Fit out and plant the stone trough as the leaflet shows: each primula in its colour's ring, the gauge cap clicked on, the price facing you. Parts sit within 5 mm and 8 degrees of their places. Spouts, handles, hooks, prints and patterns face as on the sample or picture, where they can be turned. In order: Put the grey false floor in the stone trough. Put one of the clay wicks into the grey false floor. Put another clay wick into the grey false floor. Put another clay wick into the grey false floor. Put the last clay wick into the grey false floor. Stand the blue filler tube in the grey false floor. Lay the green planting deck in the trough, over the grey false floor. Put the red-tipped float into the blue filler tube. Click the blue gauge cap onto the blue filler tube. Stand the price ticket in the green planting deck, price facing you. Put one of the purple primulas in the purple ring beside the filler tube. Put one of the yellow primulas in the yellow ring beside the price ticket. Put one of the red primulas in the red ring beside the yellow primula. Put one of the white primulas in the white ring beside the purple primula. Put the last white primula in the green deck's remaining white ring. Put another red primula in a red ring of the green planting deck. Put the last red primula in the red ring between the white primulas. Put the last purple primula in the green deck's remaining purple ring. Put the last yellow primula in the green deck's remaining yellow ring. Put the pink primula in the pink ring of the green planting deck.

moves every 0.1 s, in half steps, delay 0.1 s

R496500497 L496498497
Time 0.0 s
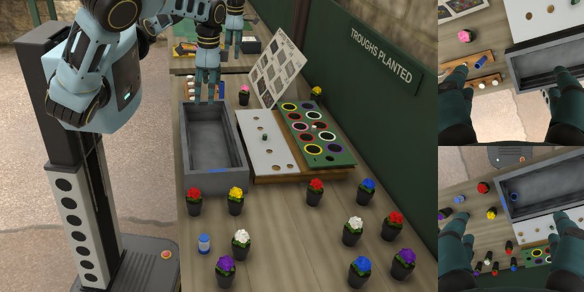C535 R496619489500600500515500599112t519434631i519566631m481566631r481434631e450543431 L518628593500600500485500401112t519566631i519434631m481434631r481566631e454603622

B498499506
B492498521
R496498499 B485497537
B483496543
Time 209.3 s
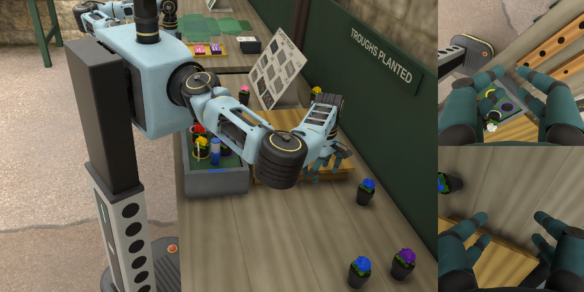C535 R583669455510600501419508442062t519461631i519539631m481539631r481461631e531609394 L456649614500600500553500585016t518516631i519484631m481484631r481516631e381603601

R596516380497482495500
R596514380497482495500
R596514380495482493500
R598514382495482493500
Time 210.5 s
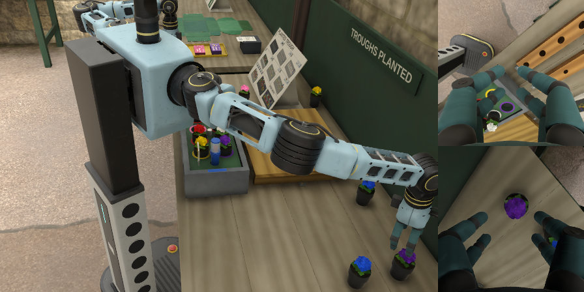C535 R626680405514599502439510422062t519461631i519539631m481539631r481461631e544605405 L456649614500600500553500585016t518516631i519484631m481484631r481516631e381603601

R506508488
hold
hold
hold
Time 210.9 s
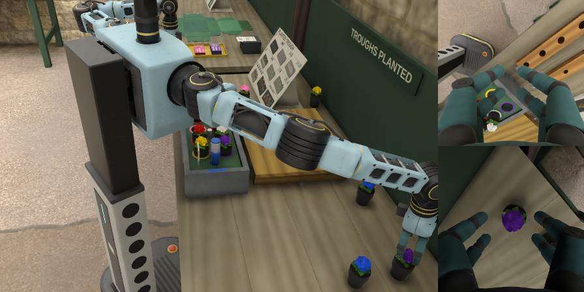C535 R627681403516599501439510421062t519461631i519539631m481539631r481461631e545605406 L456649614500600500553500585016t518516631i519484631m481484631r481516631e381603601

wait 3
R495498503
hold
hold
R496498501
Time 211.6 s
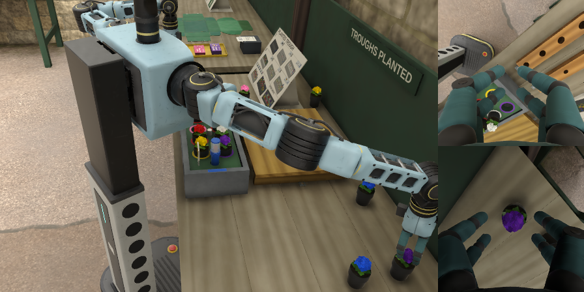C535 R627682404516599501440510421062t519461631i519539631m481539631r481461631e545605406 L456649614500600500553500585016t518516631i519484631m481484631r481516631e381603601

hold
hold
hold
R497526500t500505500i500495500m500495500r500505500
R496554498
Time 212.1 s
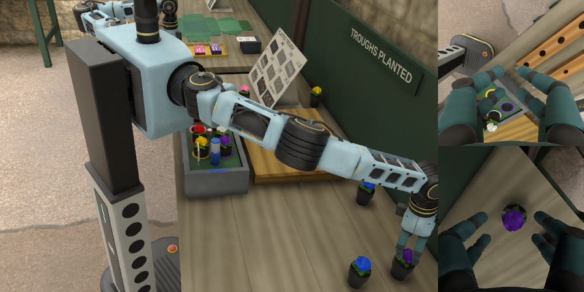C535 R627682404516599501439510421060t519462631i519539632m481539631r481462631e545605406 L456649614500600500553500585016t518516631i519484631m481484631r481516631e381603601

R496576498t500505500m500495500r500505500
R497580500t500505500i500495500m500495500r500505500
R497564500t500505500i500495500m500495500r500505500
R497544500t500505500i500495500m500495500r500505500
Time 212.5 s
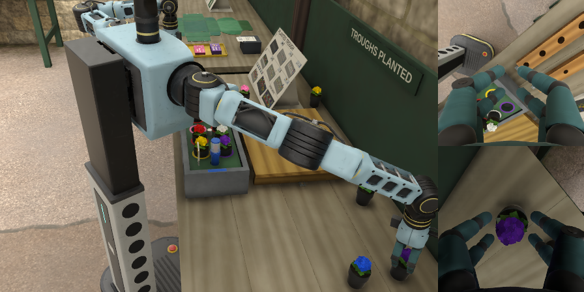C535 R627695404515599501440510421048t519469631i519533632m481533631r481468631e549609410 L456649614500600500553500585016t518516631i519484631m481484631r481516631e381603601

R497524500t500505500i500495500m500495500r500505500
Rt500505500i500494500m500495500r500505500
Rt500505500i500494500m500495500r500506500
R497496500t500499500i500494500m500499500r500506500
